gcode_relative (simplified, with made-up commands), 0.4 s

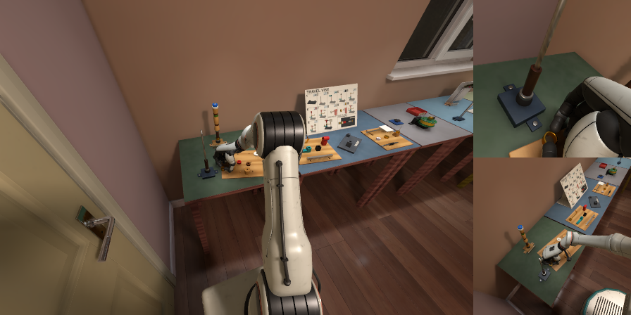R 708 -38 13, -8 17 -98, 89 46 0, 7, tips 24 45 155, 26 86 157, 9 62 105, -14 57 94, -30 55 84. Camera 21 128 738, 70 -25 -67, -34 -94 0

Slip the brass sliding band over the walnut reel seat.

G91 G1 X-0.1 Y0.3 Z5.2 A0.0 B0.0 C0.0 S0.0
M100 (thumb) -0.1 3.9 -1.4
M100 (index) -0.3 -2.3 -1.9
M100 (middle) 0.1 -0.1 -5.2
M100 (ring) 0.0 -0.1 -4.0
M100 (little) -0.3 1.0 -3.2
